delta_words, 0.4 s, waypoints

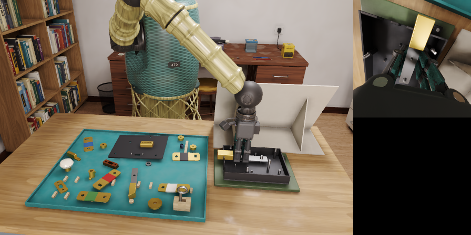R 225 592 821, 0 100 0, 12 0 99, 30. Base. Camera 641, 0 48 88, 100 0 0

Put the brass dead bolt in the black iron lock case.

R left 1 down 11 tipaway 0 close 29 B500500500
